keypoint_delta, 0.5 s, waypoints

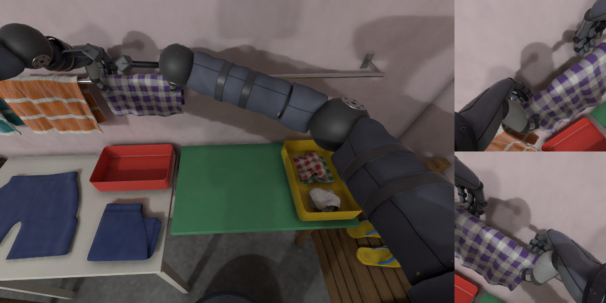R -157 324 544, -20 90 39, -11 -42 90, 46, tips 15 16 124, 21 77 125, 4 77 126, -13 77 122, -28 79 110. L -336 324 535, 2 96 27, -6 27 -96, 45, tips 15 -17 124, 21 -77 125, 4 -77 125, -13 -78 121, -27 -80 109. Base. Head 0 50. Camera 1526, 0 77 64, 100 0 0

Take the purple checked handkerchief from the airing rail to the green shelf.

R499500500500495510502505489t500508500i500494500m500495500r500495500l500497500 L500500500500497510499503490t500492500i500505500m500504500r500505500l500505500 E501500
